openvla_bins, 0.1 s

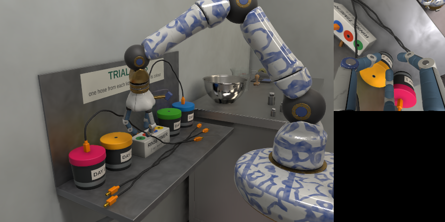R -80 62 939, 2 86 51, -31 49 -81, 37, tips 0 -26 146, 23 13 147, -23 13 146. Base. Camera 484, -2 -96 -29

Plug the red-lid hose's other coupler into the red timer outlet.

141 127 141 133 135 126 67 128 128 128 128 128 128 128 128 128 128 128 128
